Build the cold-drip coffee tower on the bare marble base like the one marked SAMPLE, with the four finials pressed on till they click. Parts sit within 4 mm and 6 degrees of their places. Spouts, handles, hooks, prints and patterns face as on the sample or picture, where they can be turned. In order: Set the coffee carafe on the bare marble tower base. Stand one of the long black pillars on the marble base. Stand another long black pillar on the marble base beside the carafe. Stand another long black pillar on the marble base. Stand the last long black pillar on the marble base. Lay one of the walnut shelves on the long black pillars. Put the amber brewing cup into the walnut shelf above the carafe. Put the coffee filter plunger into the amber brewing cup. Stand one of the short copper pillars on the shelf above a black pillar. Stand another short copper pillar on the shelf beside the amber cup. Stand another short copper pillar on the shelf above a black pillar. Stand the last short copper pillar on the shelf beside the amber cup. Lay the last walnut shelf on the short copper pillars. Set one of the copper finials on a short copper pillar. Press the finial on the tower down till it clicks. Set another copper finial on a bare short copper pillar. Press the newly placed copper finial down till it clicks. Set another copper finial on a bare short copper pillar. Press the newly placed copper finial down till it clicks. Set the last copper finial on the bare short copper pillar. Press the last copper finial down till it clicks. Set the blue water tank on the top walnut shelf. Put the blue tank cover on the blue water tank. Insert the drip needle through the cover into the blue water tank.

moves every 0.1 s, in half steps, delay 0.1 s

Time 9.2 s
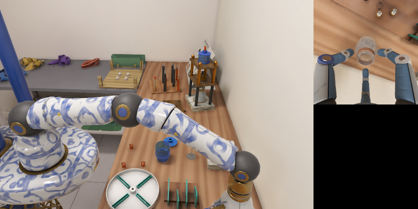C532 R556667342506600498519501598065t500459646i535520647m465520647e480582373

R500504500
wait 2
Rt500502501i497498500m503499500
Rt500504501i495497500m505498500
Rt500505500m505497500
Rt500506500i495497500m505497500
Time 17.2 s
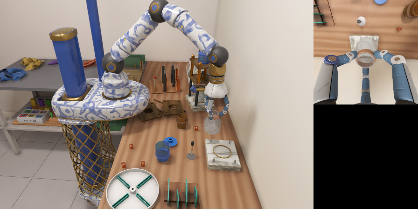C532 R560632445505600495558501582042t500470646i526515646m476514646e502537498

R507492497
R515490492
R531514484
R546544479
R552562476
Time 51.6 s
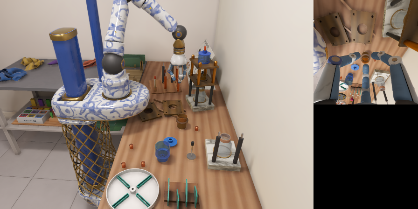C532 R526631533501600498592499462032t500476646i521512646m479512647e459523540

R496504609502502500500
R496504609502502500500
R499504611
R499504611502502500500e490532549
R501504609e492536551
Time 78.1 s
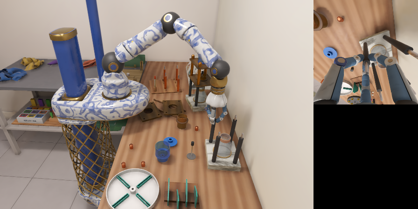C532 R564650456502600500556499417015t500486647i514508646m486508647e515553511

Rt500498499i502501499m499501499
Rt500497500i502501500m498501500
Rt500492500i506504500m493504500
Ri505503501
Rm496503500
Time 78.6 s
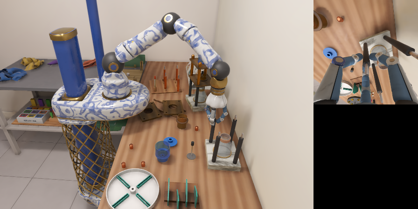C532 R564651456502600500556499417025t500480646i518511646m482510646e515553511

Rt500498500
hold
hold
R500486500
R500470500e493492509
R498448500
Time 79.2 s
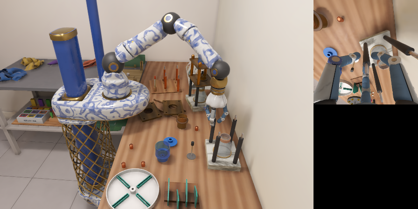C532 R564647455502600500556499417031t500477646i520512646m479512647e514552512

R499434504t500496500i503501500m497501500
R493440519t500491500i508504500m492504500
R486458538500494500500t500486501i512507500m488507500
R479482559500482502500t500484500i515509500m485508500
R472498575500472502500t500485500i514508500m487508500
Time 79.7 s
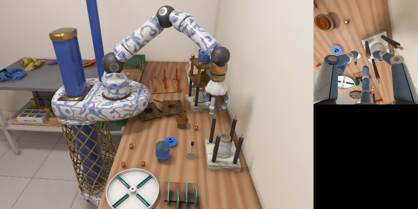C532 R562635461502600499559498419052t500465647i529517647m471517647e507543517

R470508580500466502500m491505500
R470512576500462502500e464474539
R473514571500462502500e469478534
R476514565502464502500e470480524
R478514561502464502500
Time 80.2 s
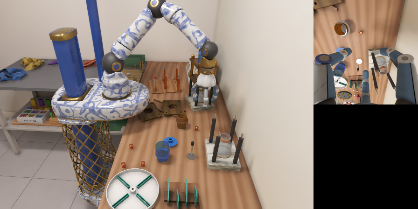C532 R553638483501600500584499445077t500453646i540523647m460523647e497536527

R479514559500464502500
R479516559500464502500
R477516557502462502500
R479516556502462500500
R480518554500464500500
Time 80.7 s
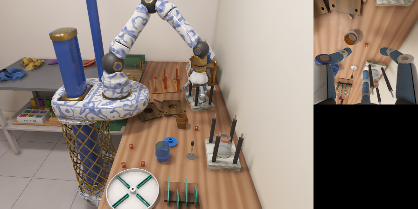C532 R548642497500600500597500474077t500453646i541523647m460523647e490532530

R480518554500464502500
R482518554502464502500
R482518552502464500500e486496512
R480518552500464500500
R480518554500464502500
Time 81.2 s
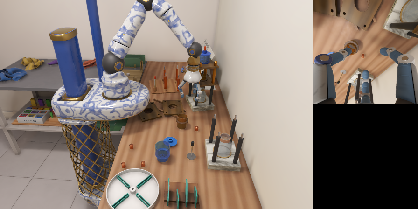C532 R543647511500600500600500508077t500453646i541523647m460523647e486530533

R480520552502462502500
R480522552502464500500
R479522556502464500500
R479522556502464500500
R479524556502464500500
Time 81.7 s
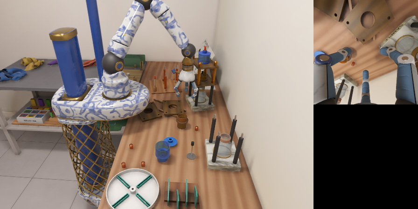C532 R537653526499600501591500542077t500453646i541523647m460523647e484530536

R479526557500462500500
R479530559500464502500
R476534561502464502500e502516527
R476538563502464500500
R476542561502466500500
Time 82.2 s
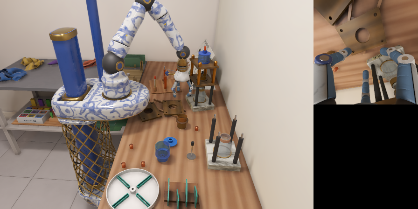C532 R531661542498600501571500570077t500453646i541523647m460523647e484534542

R479542557502470500500
R486536540502478500500
R490526523502486498500
R497512510
hold
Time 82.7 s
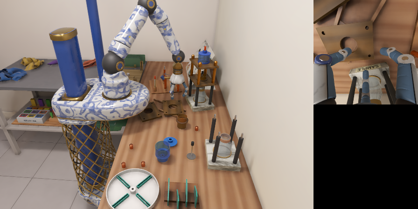C532 R527670553498600502555499584077t500453646i541523647m460523647e487538546

R500500500500500500500
hold
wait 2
R502508498
R504518499
R507530497498502500500
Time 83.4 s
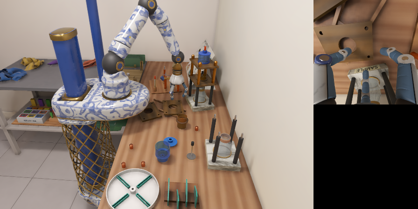C532 R527672553498600502555499584077t500453646i541523647m460523647e488539546

R507540495
R507542495498502500500
R505538497
R500528498
R498520500
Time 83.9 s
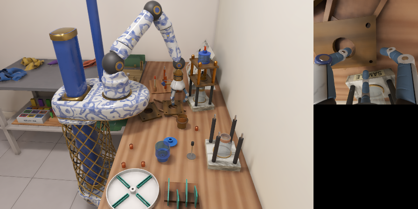C532 R528682552498600500556501583077t500453646i541523647m460523647e495546548

hold
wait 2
R500500500
Rt500503500i498499500m502499500
Rt500505500i496498500m504498500
Rt500505500
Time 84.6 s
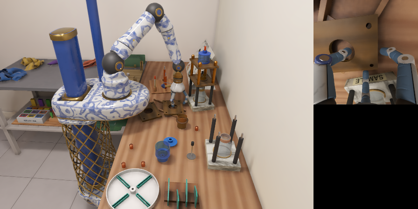C532 R528683552499600500556500583075t500455646i540523647m460523647e496547548

Rt500505500i496497500m504497500
Rt500505500i496497500m504497500
Rt500505500i496497500m504497500
Rt500499500i496498500m505498500
Ri495498500m505498500
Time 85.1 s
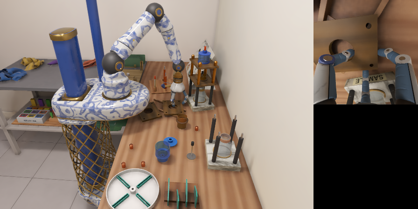C532 R528683552499600500556500583061t500461647i534519647m466519647e496547548

Ri499500500m505498500
Ri501501500m501499500
Rt500509498i490494497m510494497
Rt500518496i479488492m520489492
Rt500524493i472484488m527485487
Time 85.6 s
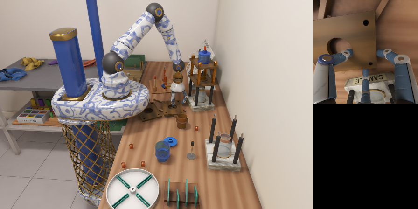C532 R528683552499600500556500583056t500461646i531518646m471517646e496547548

Rm525485488
Ri475484489
hold
Rm524484488
R500498500
R500486500
R500472500
R499454496
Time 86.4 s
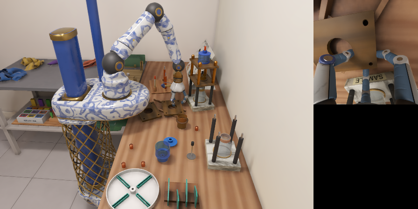C532 R528682552499600501556500583054t500462646i529518646m472517646e494545548

R498440488
R492436462500502500500e463454478
R486440435500506500500e467452463
R487444415500510502500
R490448407498512502500
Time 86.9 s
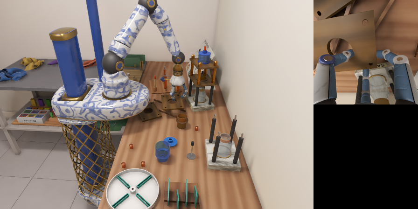C532 R526665540499600501559500581054t500462646i529518646m472517646e485533539

R495448402498512502500
R499450401498514502500i476483489
R505454400498516500500
R513454401498516500500
R519456402498516502500
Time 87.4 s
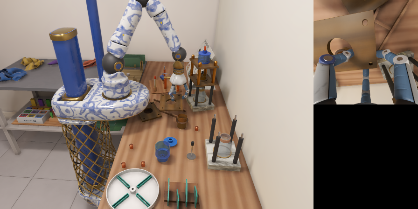C532 R526653516500600501568499573054t500462646i529518646m472517646e480524524

R525456401498518502500e502494474
R533458402498518500500i476483489m523483489
R539460407498518500500
R544462408498518500500
R550464411498518500500
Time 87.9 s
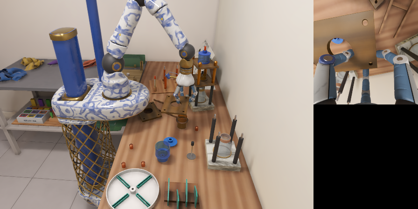C532 R535642491499600501579500561054t500461646i529518646m472516646e483524516

R553466415498518500500
R557468416498518500500
R561468416498516500500e554534480
R565472419498516500500
R569474421498516500500
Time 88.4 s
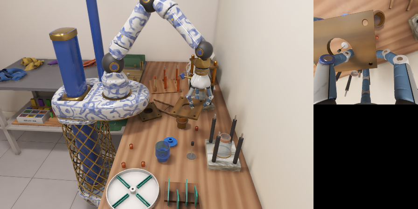C532 R551633468499600501588500547054t500461646i529518646m472516646e497532510

R569478419498516498500
R567482419498514498500
R565486421498512500500
R562492425498510498500
R551498431498508498500
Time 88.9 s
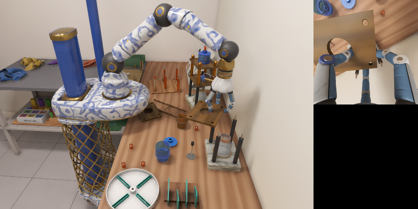C532 R569628446499600500594501535054t500461646i529518646m472516646e511547495

R534502449500506498500
R519504469500504498500
R508500485t500523492i477483489m522483489
hold
R500498500
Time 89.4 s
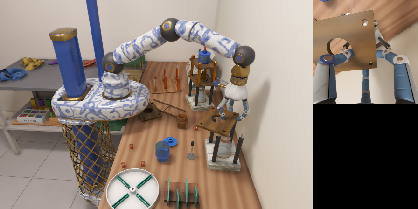C532 R576628436500600501595500531054t500461646i529517646m472516646e514554487

hold
hold
R501498504498496500500
R505500509498492502500
R512500516500484502500
R516502525500476502500
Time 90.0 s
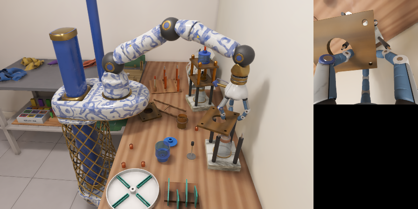C532 R576629437500600500594501535054t500461646i529517646m472516646e515554488

R519502531500472502500e510510516
R521502536500468502500
R523502536499466504500
R523504534499466504500
R521512532500470502500
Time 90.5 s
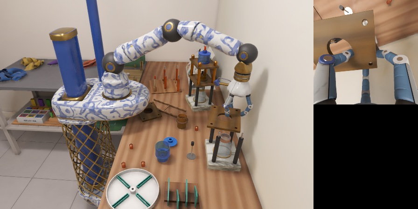C532 R582629446498600499580502560054t500461646i529517646m472516646e517557492

R516518525500476500500
R508522515500486500500
R501522504
R500514500i478482489m521482490
hold
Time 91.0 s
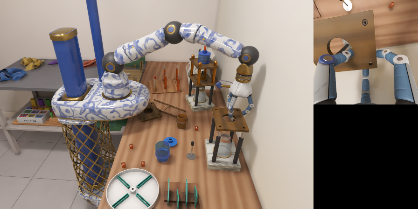C532 R585635450497600499570503571054t500461646i529517646m472516646e518559493

hold
hold
hold
R498504502
R498510502
R498514500
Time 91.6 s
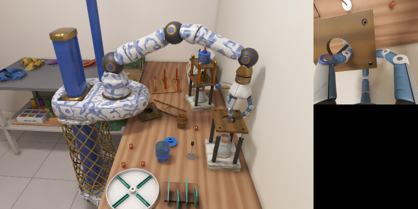C532 R585636450498600499571503571054t500461646i530517646m472516646e518559493

R498516500
R498516500
R500512500
R500506500
hold
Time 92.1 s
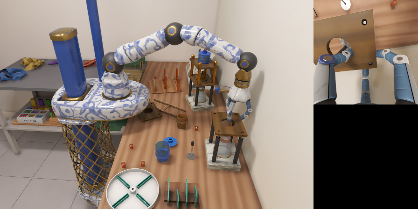C532 R585640450498600499571503571054t500461646i530517646m472516646e519560493

hold
R500504500
R500512500
R500516500
R498518500
R498516500
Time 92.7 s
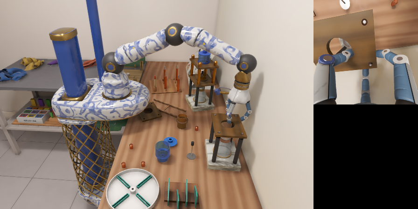C532 R585642450498600499571503571054t500461646i530517646m472516646e519561493

R500512500
R500506500
hold
Ri478484490m520483490
hold
R500502500t500519494i483487493m516487493
Rt500506499i494495499m506495499
Rt500499500i501500500m499500500
Rt500499500i501501500m499501500
Rt500499500i501501500m499501500
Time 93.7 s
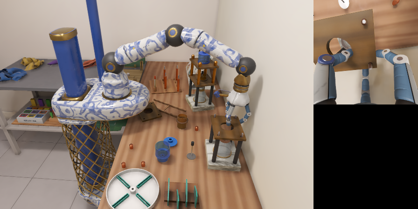C532 R584644450498600499571503571057t500458646i531517646m471516646e519562493

Rt500499500i502501500m498501500
Rt500495500i506503500m494503500
Rt500492500i509505500m489506500
Rt500494500m491506500
Rt500499500
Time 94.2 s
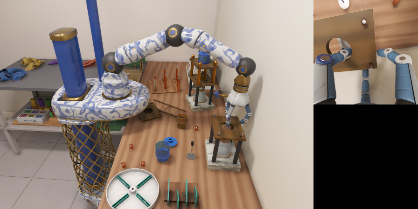C532 R584645450497600499571503571076t500451646i539522646m461522646e520562493

Rt500502500
hold
hold
R500488500
R500472502t500503500i498499500m502499500
R495450503t500505500i496498500m504498500
